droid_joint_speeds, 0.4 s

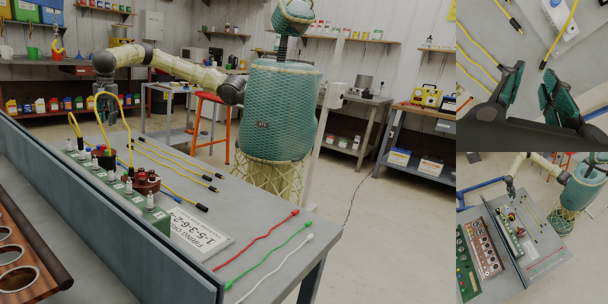R joints 153 75 29 109 -76 -87 8, 615 -541 132, 0 1 -100, 31 -95 -1, 36. Torso joints 530. Base. Camera 1486 366 467, -87 -36 -34, -41 91 11

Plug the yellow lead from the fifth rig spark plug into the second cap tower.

[-0.16, -0.05, -0.02, -0.09, -0.03, 0.16, -0.78, 0.68, 0.000, 0.000, 0.000, 0.000]
